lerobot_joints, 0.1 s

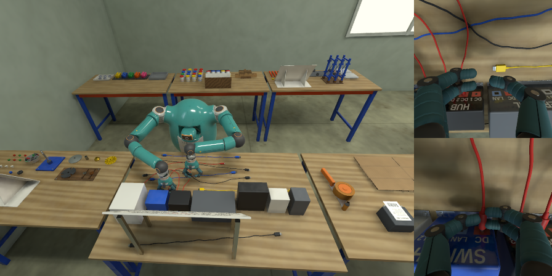R joints 89 44 -76 84 86 -83 -35, 526 -115 892, 3 -1 -100, -7 100 -1, 5, tips 0 -12 128, 12 11 129, -12 10 129. L joints 93 42 -70 101 88 -90 -18, 449 50 961, 5 0 -100, 10 100 0, 19, tips 0 19 129, 12 -18 131, -12 -18 130. Torso joints 474. Base. Camera 1285 230 1966, -78 -7 -63, -5 100 -4
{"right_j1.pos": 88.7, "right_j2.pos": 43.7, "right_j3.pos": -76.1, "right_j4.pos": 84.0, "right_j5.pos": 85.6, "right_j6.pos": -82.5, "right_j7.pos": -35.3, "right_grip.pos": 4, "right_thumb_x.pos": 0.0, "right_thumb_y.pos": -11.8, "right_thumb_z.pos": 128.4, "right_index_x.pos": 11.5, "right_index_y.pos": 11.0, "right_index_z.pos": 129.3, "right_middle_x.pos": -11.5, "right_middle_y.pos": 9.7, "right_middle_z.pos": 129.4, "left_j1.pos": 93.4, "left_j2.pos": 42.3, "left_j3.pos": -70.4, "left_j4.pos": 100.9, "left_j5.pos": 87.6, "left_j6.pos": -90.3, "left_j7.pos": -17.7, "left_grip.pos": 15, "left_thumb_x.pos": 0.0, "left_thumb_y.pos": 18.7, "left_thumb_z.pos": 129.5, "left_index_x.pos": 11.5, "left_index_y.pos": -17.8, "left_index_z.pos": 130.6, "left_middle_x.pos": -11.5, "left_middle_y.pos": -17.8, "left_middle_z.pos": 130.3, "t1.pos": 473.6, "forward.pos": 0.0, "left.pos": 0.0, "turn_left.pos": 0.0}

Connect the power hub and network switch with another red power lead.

{"right_j1.pos": 88.8, "right_j2.pos": 42.9, "right_j3.pos": -76.0, "right_j4.pos": 82.1, "right_j5.pos": 85.6, "right_j6.pos": -82.5, "right_j7.pos": -36.4, "right_grip.pos": 0, "right_thumb_x.pos": 0.0, "right_thumb_y.pos": 8.1, "right_thumb_z.pos": 114.5, "right_index_x.pos": 11.5, "right_index_y.pos": -7.9, "right_index_z.pos": 116.5, "right_middle_x.pos": -11.5, "right_middle_y.pos": -8.0, "right_middle_z.pos": 117.6, "left_j1.pos": 93.4, "left_j2.pos": 42.3, "left_j3.pos": -70.4, "left_j4.pos": 100.6, "left_j5.pos": 87.7, "left_j6.pos": -90.3, "left_j7.pos": -17.9, "left_grip.pos": 16, "left_thumb_x.pos": 0.0, "left_thumb_y.pos": 18.6, "left_thumb_z.pos": 129.5, "left_index_x.pos": 11.5, "left_index_y.pos": -18.4, "left_index_z.pos": 130.6, "left_middle_x.pos": -11.5, "left_middle_y.pos": -17.7, "left_middle_z.pos": 130.4, "t1.pos": 473.6, "forward.pos": 0.2, "left.pos": 0.0, "turn_left.pos": 0.0}
